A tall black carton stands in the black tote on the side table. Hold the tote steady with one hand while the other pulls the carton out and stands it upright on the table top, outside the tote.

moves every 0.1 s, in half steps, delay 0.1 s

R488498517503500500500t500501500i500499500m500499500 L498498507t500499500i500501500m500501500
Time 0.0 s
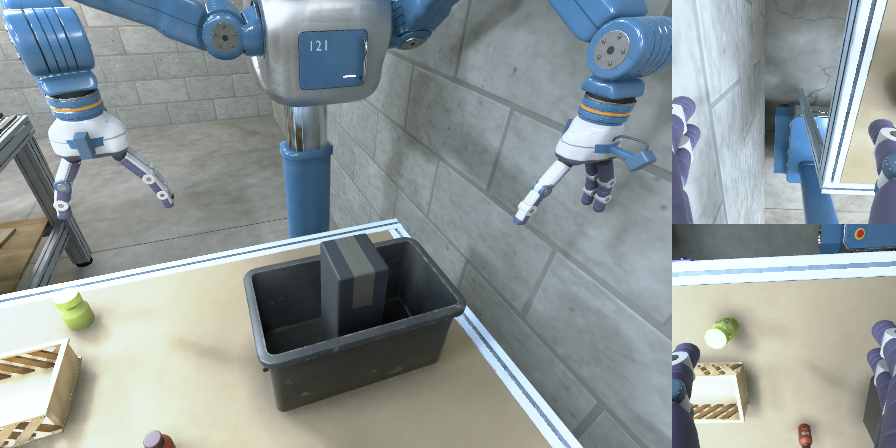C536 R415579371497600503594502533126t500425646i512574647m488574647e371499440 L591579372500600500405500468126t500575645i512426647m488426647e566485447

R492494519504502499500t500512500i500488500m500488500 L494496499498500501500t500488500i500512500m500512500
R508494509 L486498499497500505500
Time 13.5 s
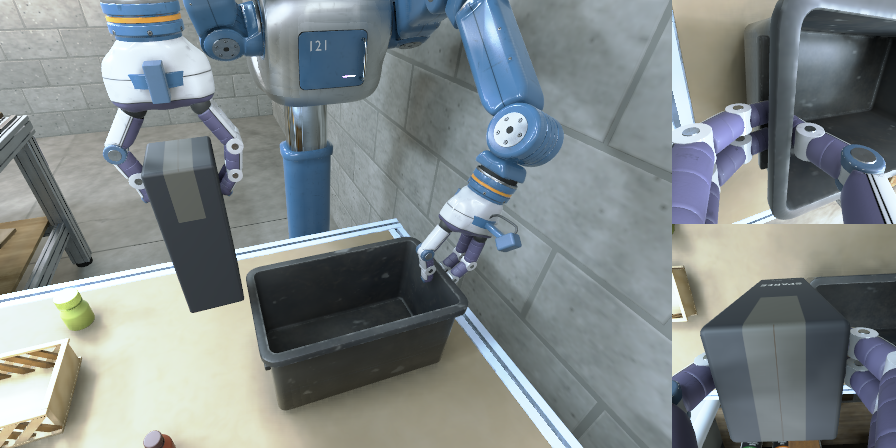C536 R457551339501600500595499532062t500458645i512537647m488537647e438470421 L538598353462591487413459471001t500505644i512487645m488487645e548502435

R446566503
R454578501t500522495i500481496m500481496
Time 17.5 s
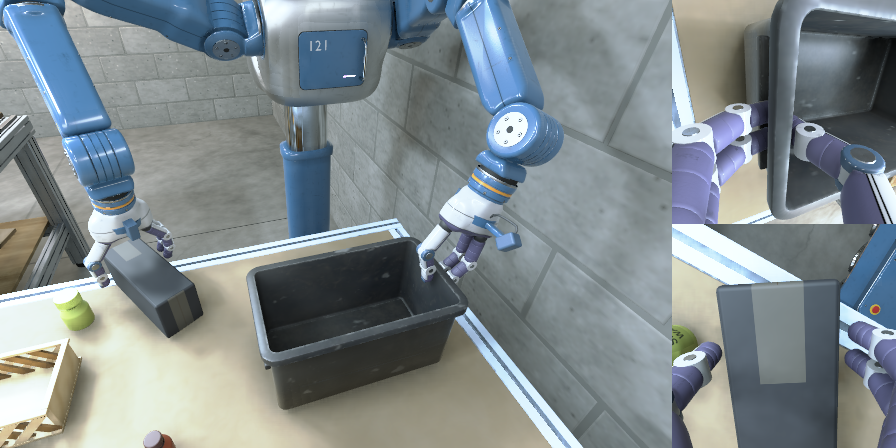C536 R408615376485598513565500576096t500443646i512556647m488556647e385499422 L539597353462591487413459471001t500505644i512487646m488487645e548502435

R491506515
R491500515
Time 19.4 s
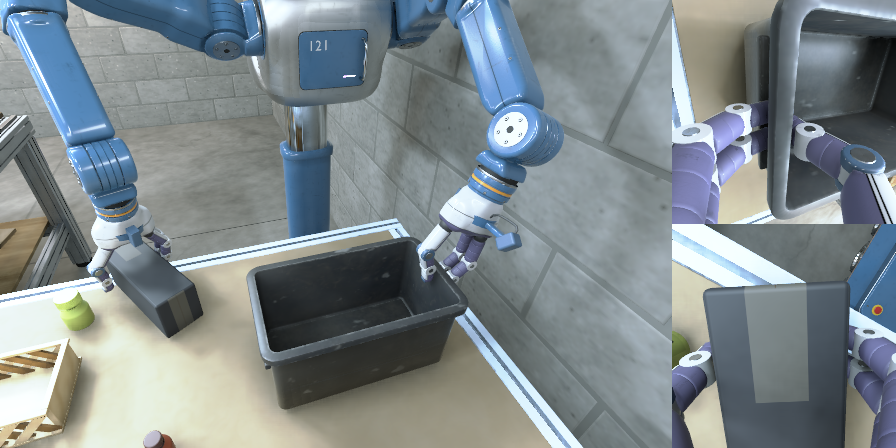C536 R408618376485598513565500576078t500445646i512540647m488540647e386500420 L539597353462591487413459471001t500505644i512487646m488487645e548502435

Rt500514499i500494499m500494499
Rt500512499i500493499m500493499
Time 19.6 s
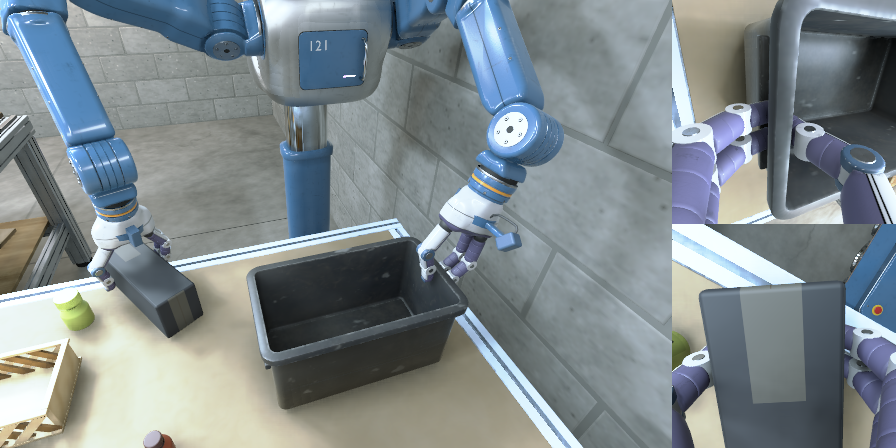C536 R408618376485598513565500576072t500450646i512540647m488540647e386500420 L539597353462591487413459471001t500505644i512487646m488487645e548502435

Rt500512499i500490499m500490499
Ri500489499m500489499
Rt500512499
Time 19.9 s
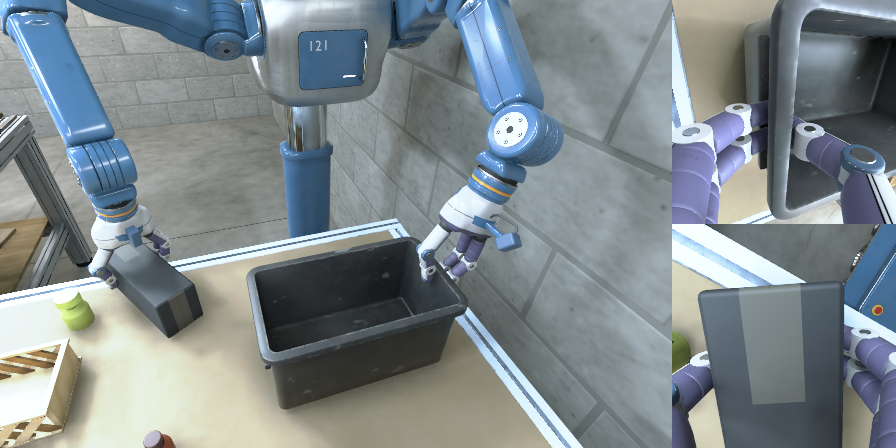C536 R408618376485598513565500576065t500455645i512537646m488537646e386500420 L539597353462591487413459471001t500505644i512487646m488487645e548502435

hold
R492492512
R492490512
R493488511
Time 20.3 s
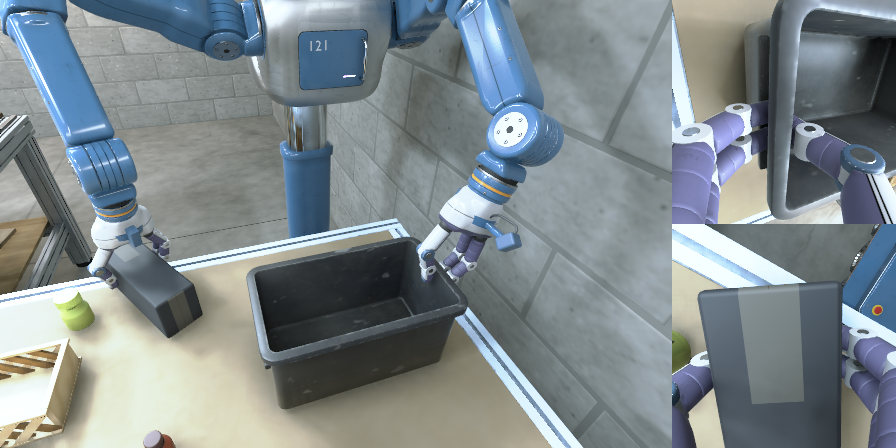C536 R408618376485598513565500576064t500455645i512537647m488537647e386500420 L538597353462591487413459471001t500505644i512487646m488487645e548502435

R494486512
R496480511
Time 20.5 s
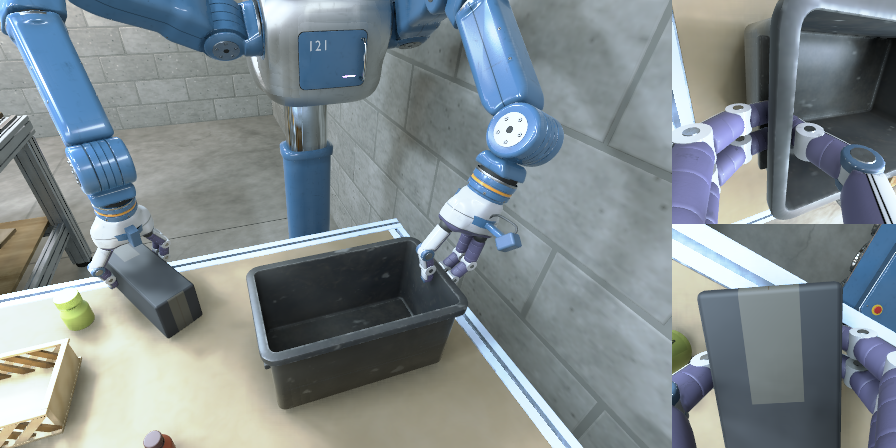C536 R408617376485598513565500576064t500455645i512536647m488537647e386500420 L538597353462591487413459471001t500505644i512487646m488487645e548502435

R498472510
R501462504
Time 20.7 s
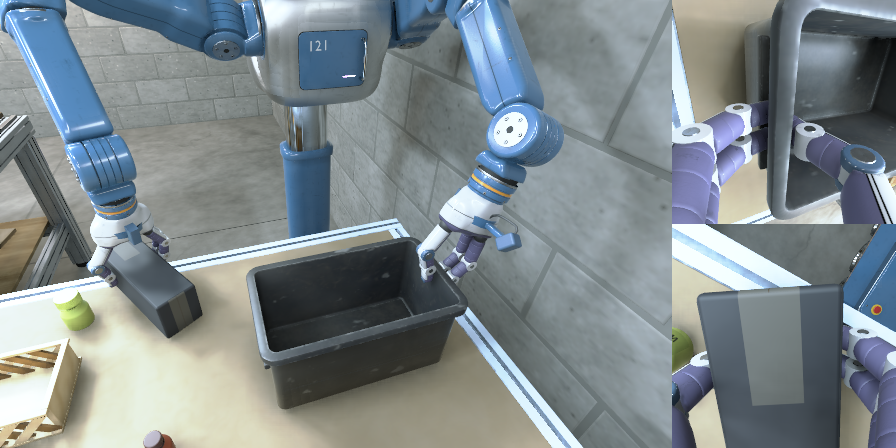C536 R408616376485598513565500576064t500455645i512536646m488537647e386499421 L538597353462591487413459471001t500505644i512487646m488487645e548502435

R506450501
R512442496
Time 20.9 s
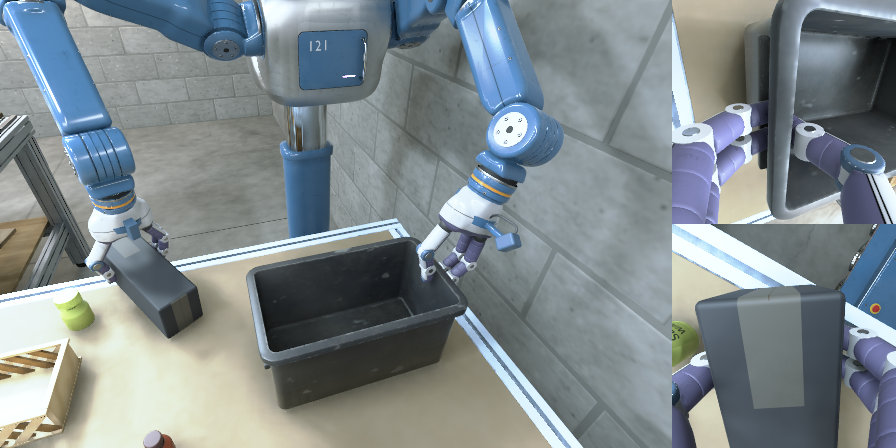C536 R409612375485598513565500576064t500455645i512536646m488537647e386498421 L538597353462591487413459471001t500505644i512487646m488487645e548502435

R517444492
R521446488
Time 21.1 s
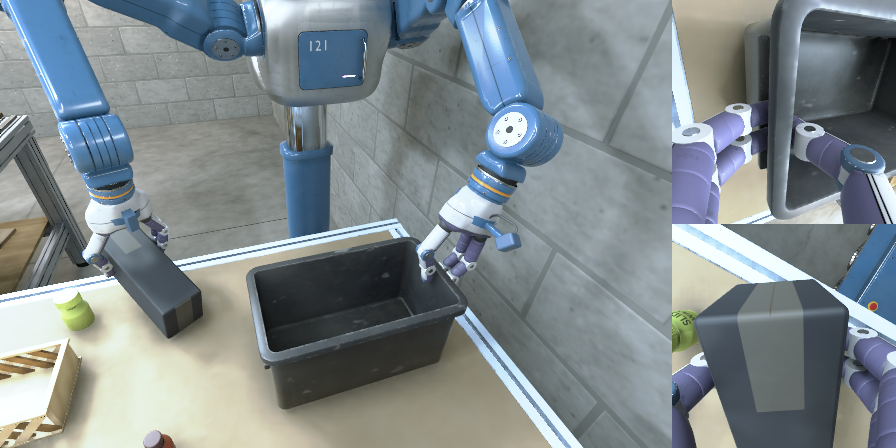C536 R411606373485598513565500576064t500455645i512536646m488537647e388495422 L538597353462591487413459471001t500505644i512487646m488487645e548502435

R523450487
R525454483
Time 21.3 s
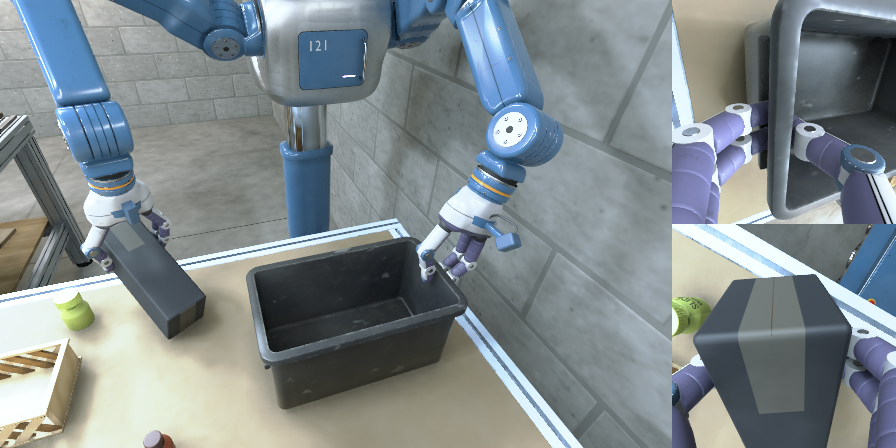C536 R414602371485598513565500576064t500455645i512536646m488537647e392490421 L538597353462591487413459471001t500505644i512487646m488487645e548502435

R526458481
R528464480501500502500
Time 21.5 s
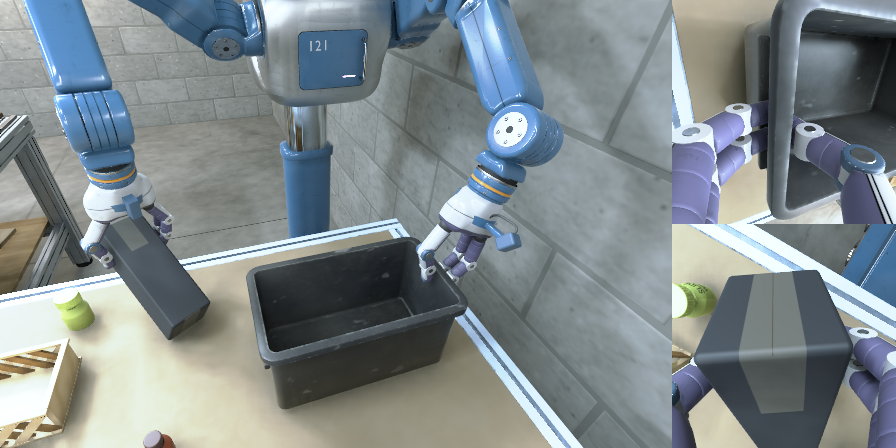C536 R418597368485598513565500576064t500455645i512536646m488537647e397486420 L538597353462591487413459471001t500505644i512487646m488487645e548502435

R530468476503500503500
R531472475505502506500
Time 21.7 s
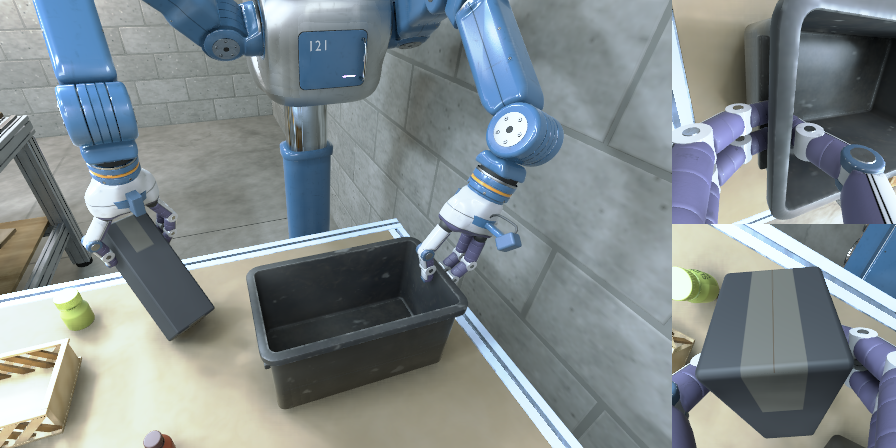C536 R421594365484598514564500577064t500455645i512536646m488537647e404483418 L538597353462591487413459471001t500505644i512487646m488487645e548502435

R534476475505502509500
R534480475506500511500
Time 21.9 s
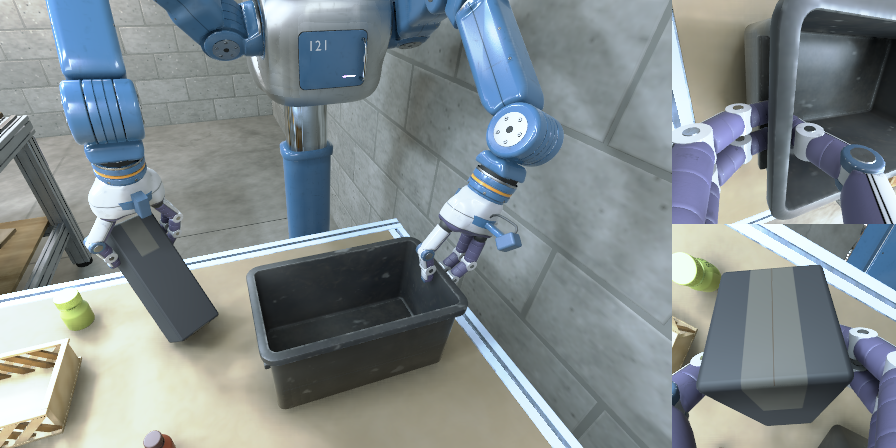C536 R425591361481597517565500576064t500455645i512536646m488537647e412481416 L538597353462591487413459471001t500505644i512487646m488487645e548502435

R532484476509500511500 L496500514
R532488476510500512500
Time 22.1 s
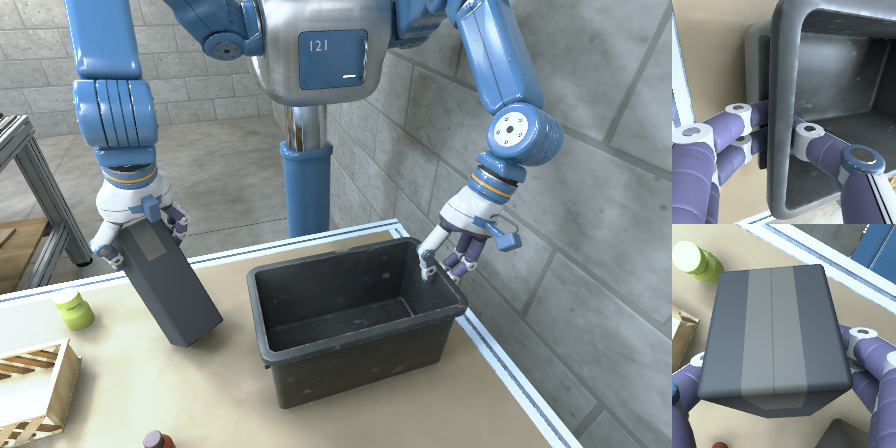C536 R429589358477595519564500577064t500455645i512536646m488537647e421481413 L539597353462591487413459471001t500505644i512487646m488487645e548502435

R532492476510500512500
R532496476511502514500
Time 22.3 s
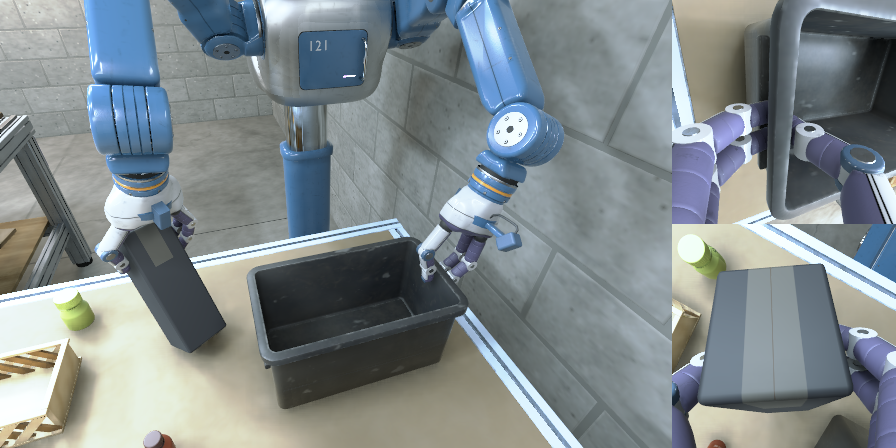C536 R433588355472593523564500577064t500455645i512536646m488537647e430483410 L539597353462591487413459471001t500505644i512487646m488487645e548502435

R529500479511502514500
R528502480511500514500
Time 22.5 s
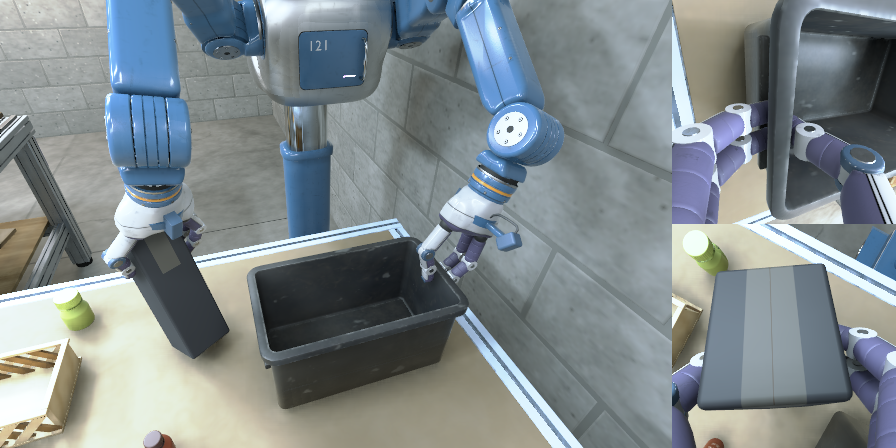C536 R437588352467590528565500576064t500455645i512536646m488536647e438487407 L539597353462591487413459471001t500505644i512487646m488487645e548502435

R526506484511500514500
R519512492512500511500
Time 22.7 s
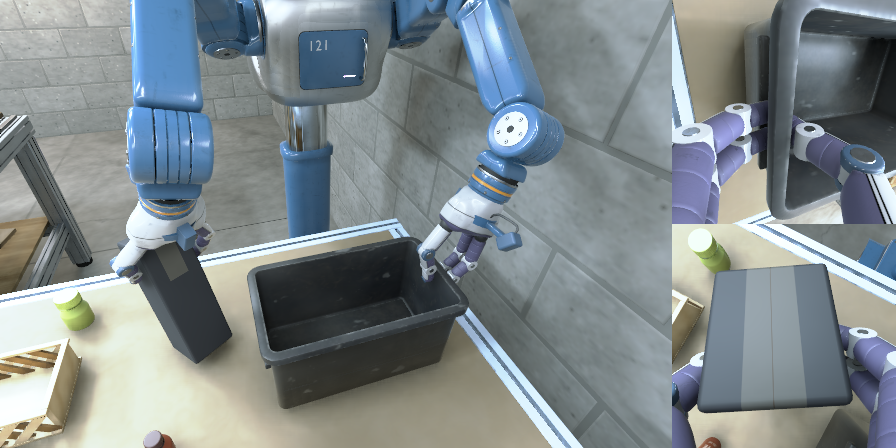C536 R440588349462587531564500577064t500455645i512536646m488536647e444492404 L539597353462591487413459471001t500505644i512487646m488487645e548502435

R511516501512500508500
R503514510508502507500
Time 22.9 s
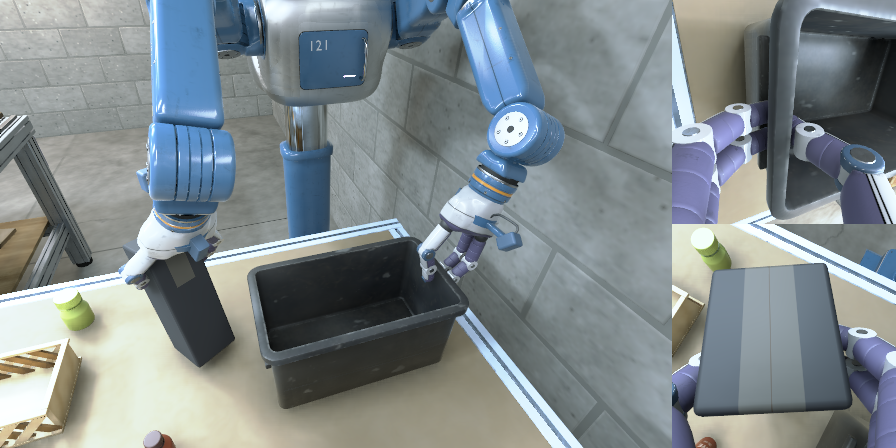C536 R443588347459584535564500577064t500454645i512535646m488535646e449498402 L539597353462591487413459471001t500505644i512487646m488487645e548502435

R499514514507502505500i500493499m500493499
R493514516
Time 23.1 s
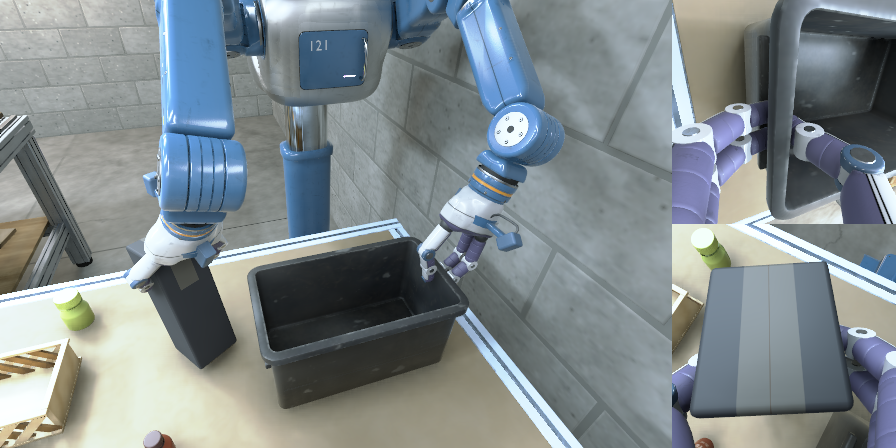C536 R444588346457583536564500576064t500454645i512535646m488535646e451502401 L539597353462591487413459471001t500504644i512487646m488487645e548502435

R492514519507500502500
R491514520
